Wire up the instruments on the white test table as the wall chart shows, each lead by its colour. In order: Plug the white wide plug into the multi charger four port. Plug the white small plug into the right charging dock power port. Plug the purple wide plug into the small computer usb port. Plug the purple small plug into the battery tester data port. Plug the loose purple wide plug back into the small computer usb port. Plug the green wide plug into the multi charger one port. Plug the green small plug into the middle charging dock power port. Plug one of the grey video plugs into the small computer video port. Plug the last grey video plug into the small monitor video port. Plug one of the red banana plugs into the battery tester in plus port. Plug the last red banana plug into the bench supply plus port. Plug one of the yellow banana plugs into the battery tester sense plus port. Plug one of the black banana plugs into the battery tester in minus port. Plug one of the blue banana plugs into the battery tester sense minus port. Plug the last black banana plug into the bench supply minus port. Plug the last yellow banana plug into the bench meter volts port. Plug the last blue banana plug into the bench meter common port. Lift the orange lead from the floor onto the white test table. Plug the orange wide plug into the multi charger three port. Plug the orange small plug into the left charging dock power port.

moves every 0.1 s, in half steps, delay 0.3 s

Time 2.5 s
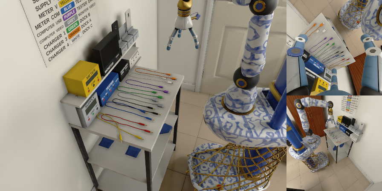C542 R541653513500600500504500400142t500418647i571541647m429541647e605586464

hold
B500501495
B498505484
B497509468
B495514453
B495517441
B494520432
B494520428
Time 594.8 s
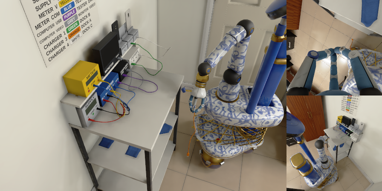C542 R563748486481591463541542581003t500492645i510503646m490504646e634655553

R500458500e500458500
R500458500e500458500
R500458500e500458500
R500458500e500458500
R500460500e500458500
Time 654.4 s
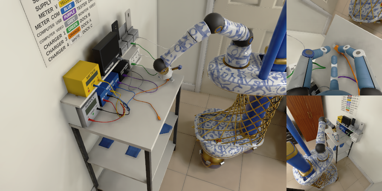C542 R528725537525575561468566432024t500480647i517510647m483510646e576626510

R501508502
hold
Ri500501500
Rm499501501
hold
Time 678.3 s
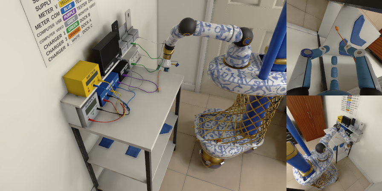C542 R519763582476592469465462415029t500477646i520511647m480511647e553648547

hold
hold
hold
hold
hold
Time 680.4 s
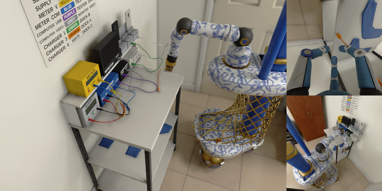C542 R521788579471592472429460442029t500477646i520511647m480511647e552655564

R499508491e504504517
Re502500506
R500500500500500500500
hold
hold
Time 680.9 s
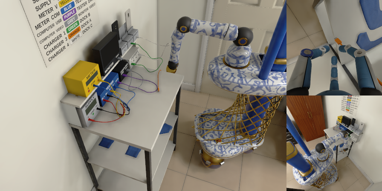C542 R521796575469592474414462467029t500477646i520511647m480511647e554659577

R497506492502502499500
R491514484503506498500
R488522476504508495500
R486524473505508494500
R486528473
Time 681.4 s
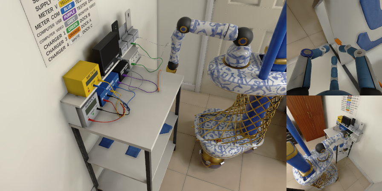C542 R521797574470592475413463468029t500477646i520511647m480511647e554660577

R487530475
R489528481
R491524487500502500500
R493516490
R495510496
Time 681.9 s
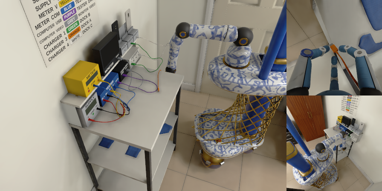C542 R518804567472594479410466471029t500477646i520511647m480511647e552666572

hold
R500502500
hold
hold
hold
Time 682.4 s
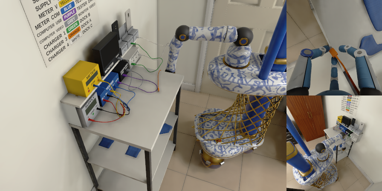C542 R516808566471594479410466472029t500477646i520511647m480511647e552670571

hold
R497500500t500502500i498499500m502499500
R493500497t500505500i496497500m504497500
Ri496497500m504497500
R499500498t500505500i495497500m505497500
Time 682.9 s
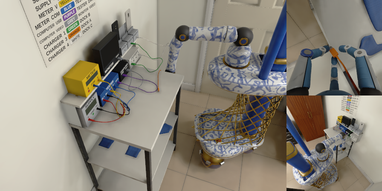C542 R516808565471594479410466472029t500477646i520511647m481511647e552670571

Rt500505500i495498500m505497500
Rt500505500i495498500m505497500
Rt500505500i495497500m505497500
Rt500505500i495497499m501500499
Rt500502499i496498498m505498498
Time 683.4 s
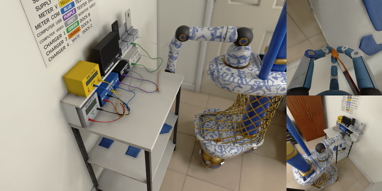C542 R515808565471594479410466472014t500485646i513508647m487507647e552670571

Rt500504497i494497496m509495495
hold
Rt500505498i495498498m507494496
Ri496499499
Ri497499499m505493497
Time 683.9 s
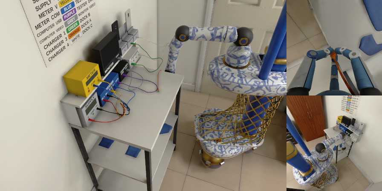C542 R515808565471593479410466472006t500488646i509505646m490507647e552670571

Rt500505498
Rt500506497m506492496
R500500500503492500500t500508496i495497497m508491494
R501500502504482502500
R503500500506466505500m508490494
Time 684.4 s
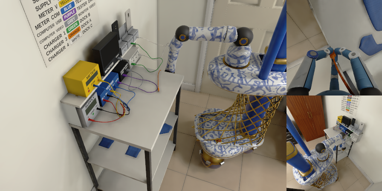C542 R515808565471593479410466472005t500488646i507504645m491506647e552670571

R504500502509450509500m507490495
R504500502510440510500
R503500505510438510500
R502498503510438510500i496498498m507490494
R502498503510438510500
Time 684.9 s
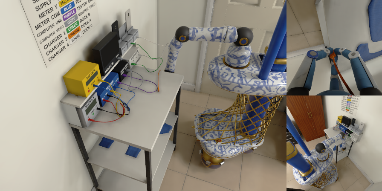C542 R516808565473593476424465445004t500489646i507504645m491506646e551671570

R502500503510438510500
R502500506508440511500i497499498m507489494
R503500505506438513500
R503500505506438513500
R501500504506438513500
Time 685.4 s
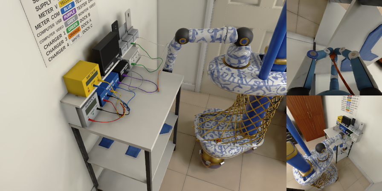C542 R517808566480594471470466411004t500489646i507504645m491506646e551672567

R499500506508440514500
R501500504505438514500i498499499
R501500504505440514500
R501500504504452512500
R501498504503468508500
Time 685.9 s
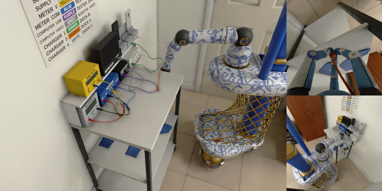C542 R517808567486593467527472408004t500489646i507504645m491506646e551675567

R501498502501482504500
hold
hold
hold
R500498503
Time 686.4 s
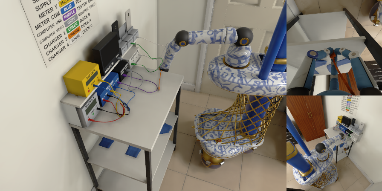C542 R517808568490593466557477421004t500489646i507504645m491506646e551676567

R503492508t499512493i495497498m511488491
R509482516503500500500t499513493m512487491
R517462527512492504500t499512494
R523446535521484509500t499511494m511487491
R521436534528480512500
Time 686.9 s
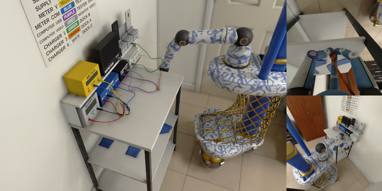C542 R517807569490593466557477421004t500489646i507504645m491506646e551676567

R518434529528482512500
R515438521527482510500
R513448518523484508500
R508456511519486506500t499512494i496498498m511486491e511450492
R506462508516488506500e510458486
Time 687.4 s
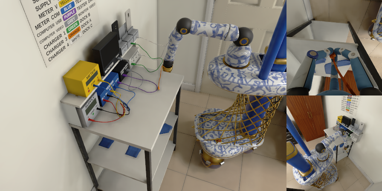C542 R522794577485597482567497426004t500489646i507504645m491506646e552657568

R506462508517490507500e508462473
R506458508519490506500e505464448
R506448508523486508500
R506438508527482510500
R503428508531480513500
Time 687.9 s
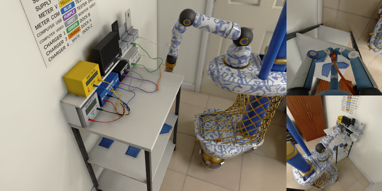C542 R524781581479598499576516436004t500489646i507504645m491506646e555643565

R500420507534478513500
R497416507535478515500t499512493i497498498
R498418504535478515500
R494418499535478515500
R490418497535478515500
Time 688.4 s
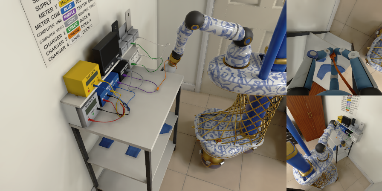C542 R525763584468593518582537457004t500489646i507504645m491506646e559635538

R489418495536478516500
R488420494536478516500
R488430494532480514500
R488444494527484510500
R491460494517488507500
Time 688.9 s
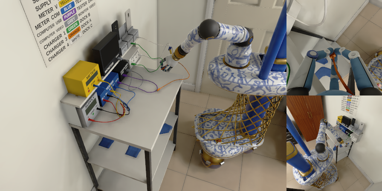C542 R523741584451579536582557488004t500489646i507504645m491506646e572634509

R494476495511492505500
R496490498507498503500
hold
hold
hold
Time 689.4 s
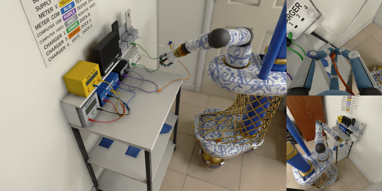C542 R521729583441568542578563508004t500489646i507504645m491506646e582638495

hold
R494496502502498503500
R485492503506496508500
R469486505510496517500
R454482508515494524500
R445482509518494526500
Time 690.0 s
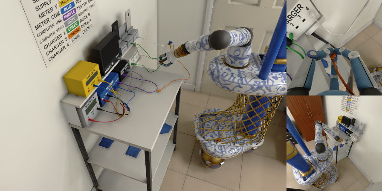C542 R521729583440568543577563508004t500489646i507504645m491506646e582640494

R445486509518492526500
R445488509518492529500
R445490512518492529500
R443494513518492529500
R443500513518494529500
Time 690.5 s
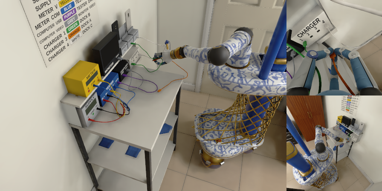C542 R508724585427549547563575521004t500489646i507504645m491506646e583660487

R444504515518494529500
R445506516516494526500e500602532
R455506517510496515500e483546532
R464508515505498507500e473502524
R475506510e474484516
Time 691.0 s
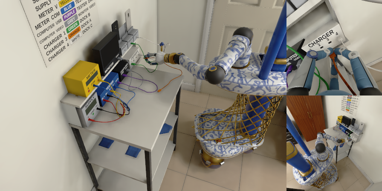C542 R493723588415522548542583536004t500489646i507504645m491506646e584690489

R485504506
hold
hold
hold
R498504504498500501500t499514493i496497498m514485489
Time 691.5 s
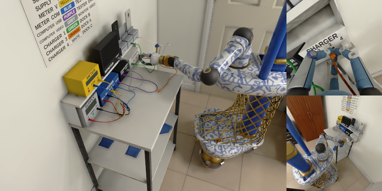C542 R485724591413514547536584541004t500489646i507504645m491506646e579694494

R493506507497502502500t499514492m514484488
R491506509t499514493i495497498m513484489
R493504505498500501500t499514493
R495502503t499514493
R493502505t500512494i487492491m516490490
R492500503
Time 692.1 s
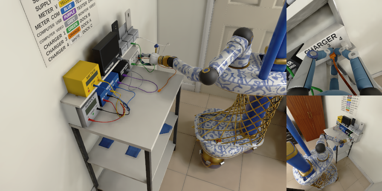C542 R483725593413514548535585539003t500489646i507504645m491506646e577694496

R492500503
hold
hold
hold
Rt500515492i484491488m519488487
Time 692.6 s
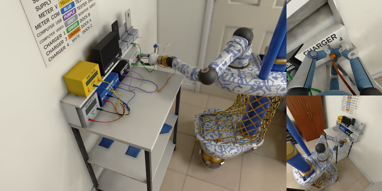C542 R482726593413514548535585539003t500489646i506503645m491506646e577695497

R496504501t500522486i476486479m527483478
R494504502t500523485i474485478m529482476
R492502503t500523485
hold
R491502504
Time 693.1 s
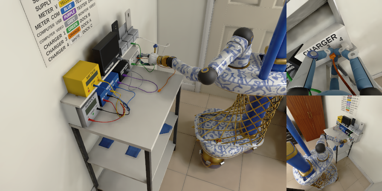C542 R482726593413513547534585539001t500490646i506503644m492506646e577695497

hold
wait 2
R491504504
R489506505t500523485i473485476m528480474
Rm529479474
R487504506t500524485i473484476
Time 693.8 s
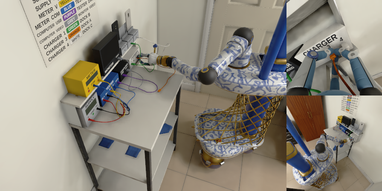C542 R482726593413513547534585539001t500491645i505503644m494508646e576695497

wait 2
R489504505
R492502503
R495502503
R497502502
hold
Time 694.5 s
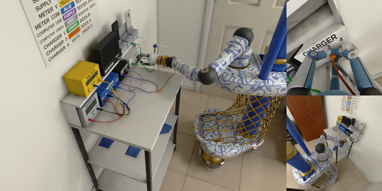C542 R482726594413513548534586539001t500491645i505503644m494508645e576695497

hold
Rt500519489i479488483m523483481
Rt500515492i483490488m519485486
Rt500512494i486492491m516487489
Rt500510495i489494493m513489491
Rt500509496i490495494m511490492
Rt500508496i492495495m510491493
Rt500507497i493496496m509491494
R497500502499504498500t500506497i494497496m508492495
R498498501499506498500i495497497m507492495
